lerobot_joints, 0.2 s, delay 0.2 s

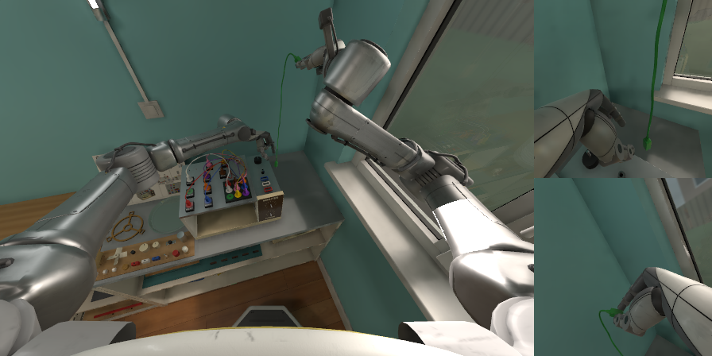R joints 58 38 -38 128 6 -96 129, 679 -98 1480, 71 58 -39, 67 -72 16, 1, tips 16 38 134, 17 61 136, 7 49 68, -11 46 61. L joints 65 31 -65 74 82 -40 27, 754 -15 1092, -24 -42 -87, -87 50 0, 21, tips 14 -24 134, 16 -77 136, 7 -47 80, -11 -43 72. Torso joints 939. Base. Head 0 49. Camera 136 0 1635, 66 0 -75, 0 -100 0
{"right_j1.pos": 58.5, "right_j2.pos": 38.3, "right_j3.pos": -38.5, "right_j4.pos": 128.3, "right_j5.pos": 6.5, "right_j6.pos": -95.7, "right_j7.pos": 128.6, "right_grip.pos": 1, "right_thumb_x.pos": 16.4, "right_thumb_y.pos": 37.7, "right_thumb_z.pos": 133.9, "right_index_x.pos": 17.2, "right_index_y.pos": 61.5, "right_index_z.pos": 135.6, "right_middle_x.pos": 7.0, "right_middle_y.pos": 48.8, "right_middle_z.pos": 68.5, "right_ring_x.pos": -11.1, "right_ring_y.pos": 46.5, "right_ring_z.pos": 61.1, "left_j1.pos": 64.6, "left_j2.pos": 31.1, "left_j3.pos": -65.2, "left_j4.pos": 74.0, "left_j5.pos": 82.3, "left_j6.pos": -40.4, "left_j7.pos": 27.1, "left_grip.pos": 21, "left_thumb_x.pos": 14.3, "left_thumb_y.pos": -24.2, "left_thumb_z.pos": 133.7, "left_index_x.pos": 16.5, "left_index_y.pos": -77.0, "left_index_z.pos": 135.6, "left_middle_x.pos": 7.0, "left_middle_y.pos": -46.8, "left_middle_z.pos": 79.8, "left_ring_x.pos": -10.7, "left_ring_y.pos": -43.1, "left_ring_z.pos": 71.5, "t1.pos": 939.3, "forward.pos": 0.0, "left.pos": 0.0, "turn_left.pos": 0.0, "pan.pos": 0.0, "tilt.pos": 48.7}

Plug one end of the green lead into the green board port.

{"right_j1.pos": 58.3, "right_j2.pos": 38.3, "right_j3.pos": -38.6, "right_j4.pos": 128.3, "right_j5.pos": 6.3, "right_j6.pos": -95.6, "right_j7.pos": 128.7, "right_grip.pos": 0, "right_thumb_x.pos": 14.4, "right_thumb_y.pos": 45.5, "right_thumb_z.pos": 131.5, "right_index_x.pos": 19.2, "right_index_y.pos": 53.5, "right_index_z.pos": 132.6, "right_middle_x.pos": 6.9, "right_middle_y.pos": 48.5, "right_middle_z.pos": 68.1, "right_ring_x.pos": -11.1, "right_ring_y.pos": 46.4, "right_ring_z.pos": 61.2, "left_j1.pos": 63.7, "left_j2.pos": 31.9, "left_j3.pos": -68.7, "left_j4.pos": 78.7, "left_j5.pos": 74.4, "left_j6.pos": -38.0, "left_j7.pos": 38.3, "left_grip.pos": 7, "left_thumb_x.pos": 15.3, "left_thumb_y.pos": -37.5, "left_thumb_z.pos": 131.9, "left_index_x.pos": 18.5, "left_index_y.pos": -62.6, "left_index_z.pos": 132.7, "left_middle_x.pos": 7.0, "left_middle_y.pos": -46.8, "left_middle_z.pos": 77.8, "left_ring_x.pos": -10.6, "left_ring_y.pos": -44.1, "left_ring_z.pos": 69.5, "t1.pos": 940.9, "forward.pos": 0.0, "left.pos": 0.0, "turn_left.pos": 0.0, "pan.pos": -0.1, "tilt.pos": 48.7}
